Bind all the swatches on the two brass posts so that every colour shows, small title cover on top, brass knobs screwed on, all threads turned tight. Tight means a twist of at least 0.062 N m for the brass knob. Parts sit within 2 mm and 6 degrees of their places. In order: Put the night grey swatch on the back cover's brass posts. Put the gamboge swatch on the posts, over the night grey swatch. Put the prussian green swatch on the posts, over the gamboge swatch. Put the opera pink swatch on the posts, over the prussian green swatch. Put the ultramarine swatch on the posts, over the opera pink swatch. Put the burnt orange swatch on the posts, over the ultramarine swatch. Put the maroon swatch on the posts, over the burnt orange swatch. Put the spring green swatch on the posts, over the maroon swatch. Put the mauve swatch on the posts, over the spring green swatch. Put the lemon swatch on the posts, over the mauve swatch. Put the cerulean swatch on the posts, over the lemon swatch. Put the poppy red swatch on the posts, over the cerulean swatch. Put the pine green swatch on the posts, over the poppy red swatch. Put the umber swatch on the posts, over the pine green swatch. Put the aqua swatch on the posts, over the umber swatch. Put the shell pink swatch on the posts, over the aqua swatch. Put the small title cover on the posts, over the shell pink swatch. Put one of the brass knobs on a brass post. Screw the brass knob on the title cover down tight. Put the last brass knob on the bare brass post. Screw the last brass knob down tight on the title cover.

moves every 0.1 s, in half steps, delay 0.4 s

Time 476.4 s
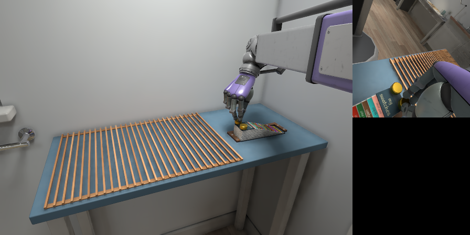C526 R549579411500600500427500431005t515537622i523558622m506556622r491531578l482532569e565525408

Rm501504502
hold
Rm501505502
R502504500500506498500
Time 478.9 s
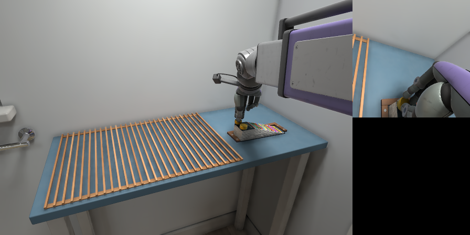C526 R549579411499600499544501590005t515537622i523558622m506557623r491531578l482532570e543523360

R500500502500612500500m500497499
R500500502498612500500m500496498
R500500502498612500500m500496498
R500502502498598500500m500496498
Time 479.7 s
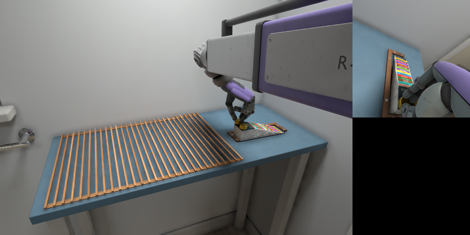C526 R548579411500600501594500467007t515537622i523558622m507560623r491531578l482532570e526525392

R500484500m499496499
R502486498m499497499
Rm500501501
hold
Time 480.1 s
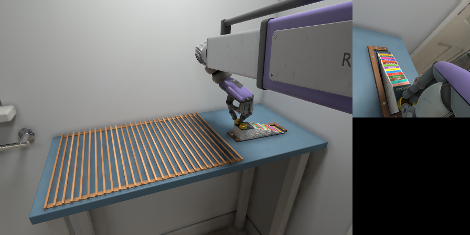C526 R549579411500600500586500449007t515536622i523558622m507559623r491531578l482532570e527525398

Rm500502501
hold
R500498498500484500500m500501500
R500496498500458500500
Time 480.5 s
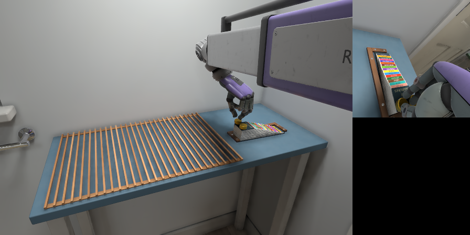C526 R549577411500600500586500449005t515537622i523558622m506557623r491531578l482532570e527523398

R498496498502428500500
R501496496502402500500
R501498496502386500500
R501496496500378500500
R503496496502378500500
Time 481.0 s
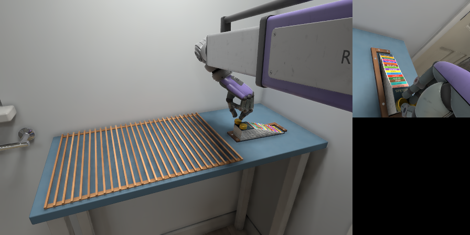C526 R549577412500600499591500459006t515537622i523558622m506558623r491531578l482532570e526523395

R505496497502376500500
R504496499502380500500
R504496501502388500500
R504498501504396503500
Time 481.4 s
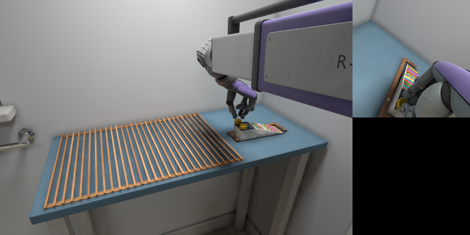C526 R548577411500600499592501538006t515537622i523558622m506558623r491531578l482532570e531522371

R502500498504406503500
R502498498502414502500
R502498500502416502500
R502496500502412502500
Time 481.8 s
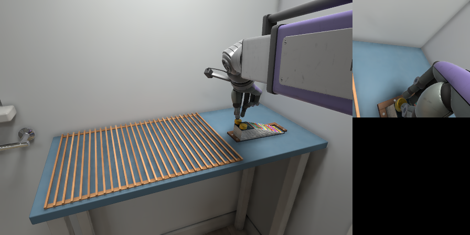C526 R549577411501600499539501592006t515537622i523558622m506558623r491531578l482532570e546521360

R502498500502404502500
R502498500500396502500
R504498501500386502500
R504498501500380502500
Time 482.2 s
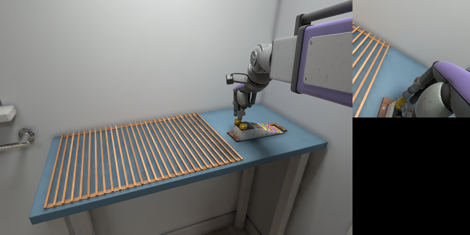C526 R549577411501600499488501599006t515537622i523558622m506558623r491531578l482532570e556521360

R504498501499376504500
R502498502498376502500
R502498502498376502500
R500498502498376502500
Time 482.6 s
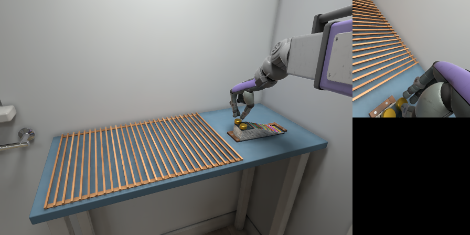C526 R549577411502600500428501570006t515537622i523558622m506558623r491531578l482532570e569522370

R500498502498376502500
R498498502496386499500
R498498500496406499500
R498498500498434500500
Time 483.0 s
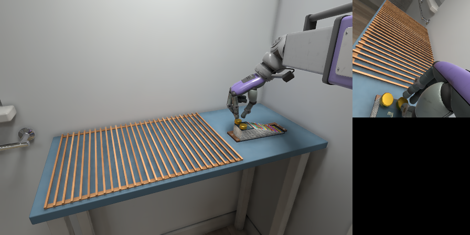C526 R550577411501600501400501495006t515537622i523558622m506558623r491531578l482532570e574522391

R500498500498466500500
hold
hold
hold
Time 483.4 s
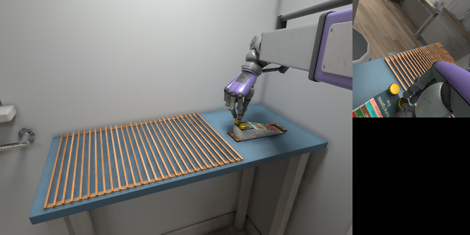C526 R549577412500600501435500424006t515537622i523558622m506558623r491531578l482532570e563523410

R502502498
R502508498
R500510498
R500508498500504500500
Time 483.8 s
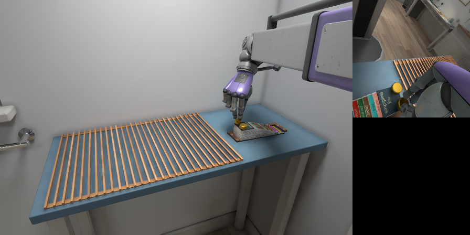C526 R549577412500600500442500419006t515537622i523558622m506558623r491531578l482532570e561523412

R500504498500526500500
R502502498500552500500m500501501
R502502498500580500500
R502502498502600500500
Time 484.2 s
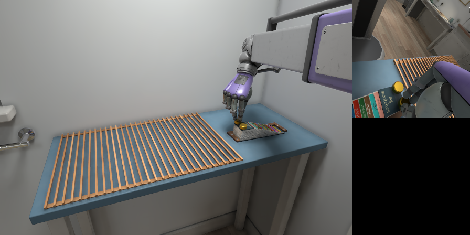C526 R549579412500600500441500419006t515537622i523558622m506557622r491531578l482532570e562525412

R503502496502612500500
R503502496500614500500
R503502496500614500500m500502502
R503502496502614500500
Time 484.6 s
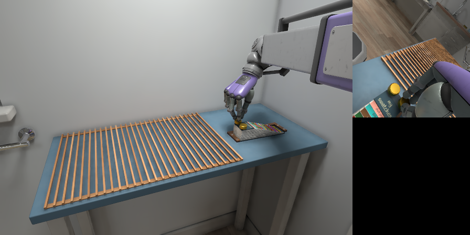C526 R549579412500600500411500454006t515537622i523558622m506557622r491531578l482532570e570525403

R501502496502616500500m501503502
R498502498502614500500
R498502498500612500500
R498502498500608500500m500504501
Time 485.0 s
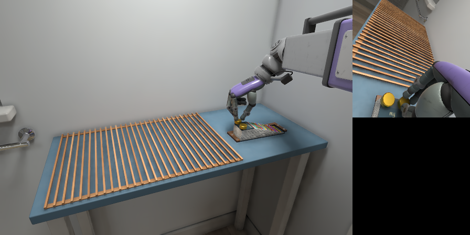C526 R549579411500600499402501519005t515537622i523558622m506557623r491531578l482532570e574524388

R498502500502598500500
R498502500502588500500
R500502500502582498500
R502502500500578498500m500504502
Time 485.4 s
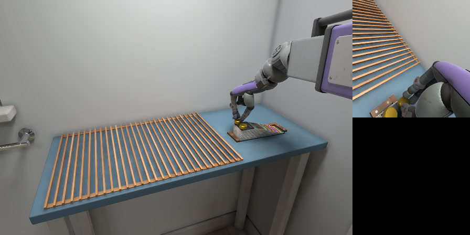C526 R549579411500600499441501581005t515537622i523558622m507557623r491531578l482532570e568524369

R502502500500578500500
R502500500500582500500
R500500500500590498500m500505502
R498502500500600498500
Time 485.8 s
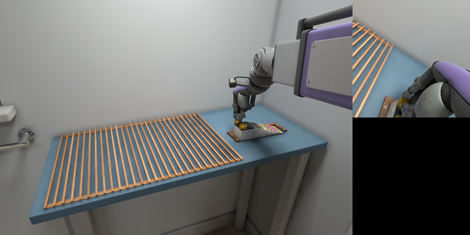C526 R549579411500600500496500600006t515537622i523558622m506557622r491531578l482532570e556523360

R498502500500608498500m500505502
R498500500500612498500m500501500
R500498500500614498500m500498499
R500500500500614500500t499500500m500497499
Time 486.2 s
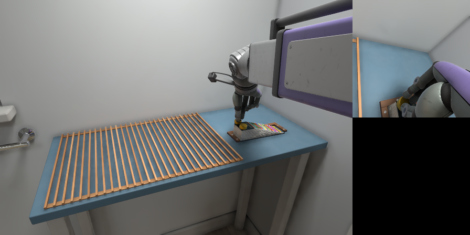C526 R549579411500600499550501587006t515537622i523558622m506558623r491531578l482532570e543523360

R500500502500616500500m500497499
R500500502498612500500
R500502502498598500500t501500500
R502502502498576500500m500498499
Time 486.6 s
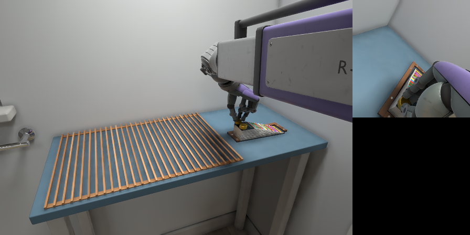C526 R549579411499600501598501521007t515537622i523558622m506560624r491531578l482532570e528524377

R502500500498546500500
R502496500m500497499
R500490500t502500501
R500484500
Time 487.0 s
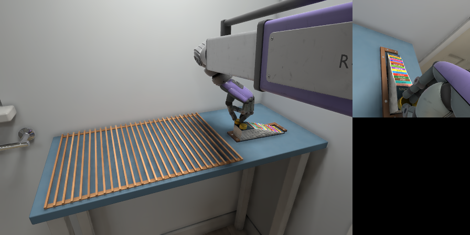C526 R548579411500600501590501457006t514537622i523558622m506560623r491531578l482532570e527525395

R500486498
Rt500500499m499500500
Rm500501500
hold
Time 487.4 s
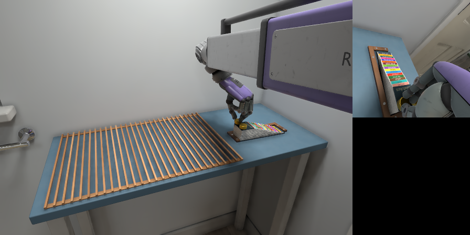C526 R548578412500600500586500450006t515537622i523558622m507558623r491531578l482532570e527524398

Rt499500500
R502498498500486500500
R500498498500460500500
R500496498500428500500
R501496496500402500500
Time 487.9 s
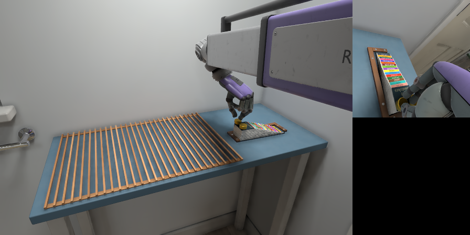C526 R548577411500600500586500450006t515537622i523558622m506558623r491531578l482532570e527523398

R501496496502386500500
R501496496502378500500
R503496496502378500500
R504496499502378500500
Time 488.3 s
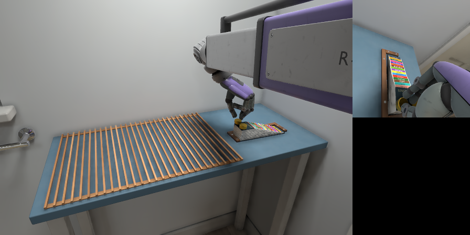C526 R548577412500600499598500480006t515537622i523558622m506558623r491531578l482532570e526523392

R504496499502380500500
R504498499504386501500
R504498499504398501500
R504498501502408502500
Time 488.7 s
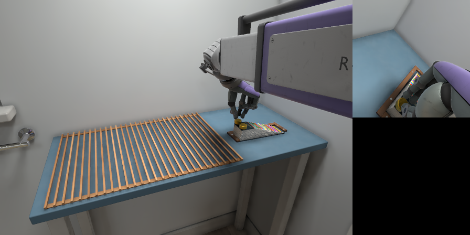C526 R549577411500600499583501556006t515537622i523558622m506558623r491531578l482532570e531522371

R502498500502414502500
R502498500502414502500
R502498498502412502500
R502496500500406502500
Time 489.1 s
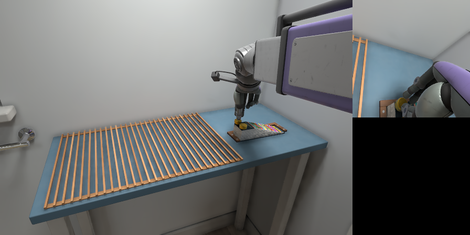C526 R549577411501600499524500597006t515537622i523558622m506558623r491531578l482532570e546522359

R502496500500396502500
R502498500500386502500
R504498501499378504500
R504498503499376504500
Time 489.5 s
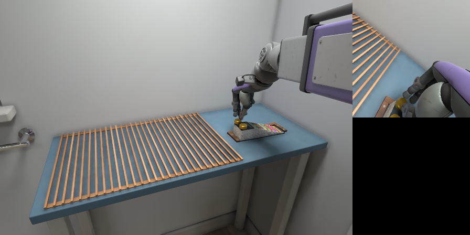C526 R549577411501600500459501591006t515537622i523558622m506558623r491531578l482532570e562522363

R502498502497376504500
R500498502498376502500
R500498502498376502500
R500498502498378500500
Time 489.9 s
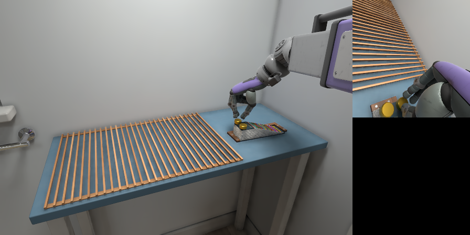C526 R549577411501600501406501535006t515537622i523558622m506558623r491531578l482532570e573522380

R500498502498388500500
R498498500498404500500
R498498500496434501500
R500498500498466500500
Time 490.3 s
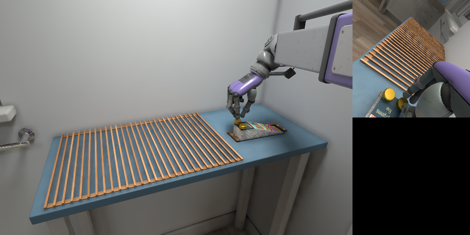C526 R549577412500600501406501465006t515537622i523558622m506558623r491531578l482532570e572523397

hold
hold
hold
R500502498
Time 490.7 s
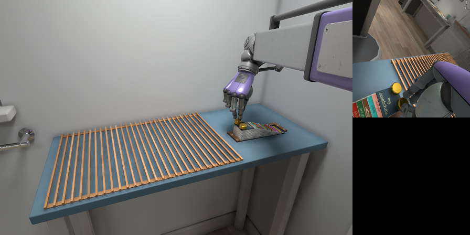C526 R549577412500600500440500420006t515537622i523558622m506558623r491531578l482532570e563523411

R500508498
R500512498
R500510498500504500500
R500504498500526500500
R502502498500552500500m500501501
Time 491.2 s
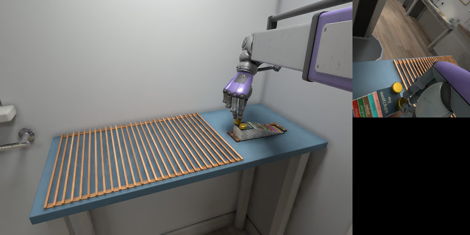C526 R549578412500600500442500419006t515537622i523558622m506558623r491531578l482532570e561524412

R504502499500582500500
R505502497500602500500
R503502496500612500500
R503502496500614500500m500501501
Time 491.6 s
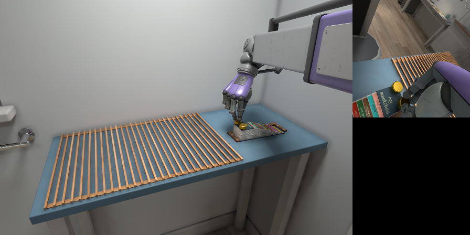C526 R549579412500600500434500425005t515537622i523558622m506557622r491531578l482532570e562525411

R503502496500614500500m500502502
R503502496502616500500
R501502496502614500500
R498502498502614500500
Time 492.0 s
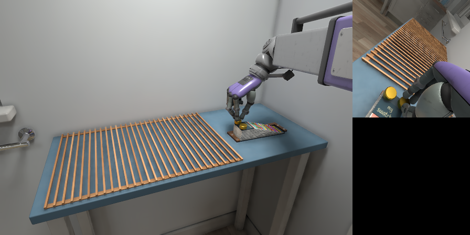C526 R549579412501600500400501491005t515537622i523558622m506557622r491531578l482532570e573524394

R498502498500612500500m500503501
R498502498502608500500
R498502498502598500500
R500502500502588500500m500504502
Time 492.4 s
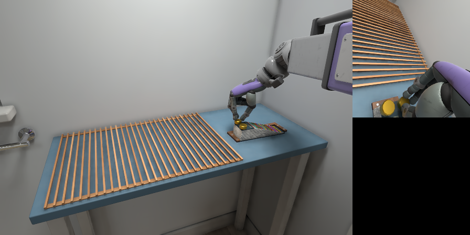C526 R549579411500600499421501562005t515537622i523558622m506557623r491531578l482532570e570524373

R500502500500582500500
R500502500500578498500
R500502500500578498500m500505502
R500502500500582498500
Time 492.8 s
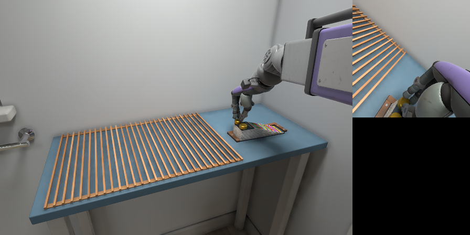C526 R549579411500600500476500597005t515537622i523558622m506557622r491531578l482532570e559524361

R500502500500592500500
R500502500500600500500m500505502
R500502500500608500500m500505502
R500504500500610498500
